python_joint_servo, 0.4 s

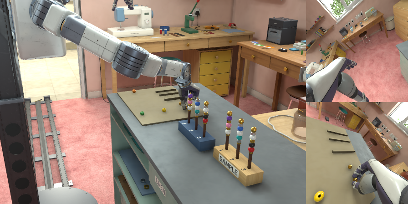R joints 60 49 -84 84 75 -35 -5, 602 -219 24, 0 0 -100, 76 65 1, 8, tips 15 36 124, 24 59 125, 6 60 125, -10 40 59, -21 39 54. L joints 80 73 -51 117 69 -96 52, 500 375 385, 0 0 -100, -96 -29 0, 96, tips 15 12 123, 21 -106 124, 4 -106 125, -13 -107 122, -28 -104 102. Torso joints 759. Base. Camera -22 -1452 591, 33 87 -37, 93 -36 0
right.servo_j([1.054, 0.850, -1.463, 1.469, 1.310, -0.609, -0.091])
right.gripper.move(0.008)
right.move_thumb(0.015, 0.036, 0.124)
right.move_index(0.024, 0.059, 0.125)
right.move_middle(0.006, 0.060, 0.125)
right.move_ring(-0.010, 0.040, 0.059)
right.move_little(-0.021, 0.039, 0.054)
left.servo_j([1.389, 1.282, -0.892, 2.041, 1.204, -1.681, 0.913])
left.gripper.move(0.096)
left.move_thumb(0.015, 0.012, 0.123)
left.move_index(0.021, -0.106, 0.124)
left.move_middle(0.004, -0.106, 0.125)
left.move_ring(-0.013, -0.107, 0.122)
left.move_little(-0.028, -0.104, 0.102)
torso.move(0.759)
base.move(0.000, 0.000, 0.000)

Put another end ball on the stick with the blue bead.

right.servo_j([1.112, 0.933, -1.425, 1.565, 1.364, -0.695, -0.109])
right.gripper.move(0.000)
right.move_thumb(0.015, 0.043, 0.122)
right.move_index(0.023, 0.055, 0.125)
right.move_middle(0.006, 0.056, 0.124)
right.move_ring(-0.011, 0.042, 0.057)
right.move_little(-0.021, 0.041, 0.052)
left.servo_j([1.390, 1.281, -0.892, 2.042, 1.204, -1.683, 0.914])
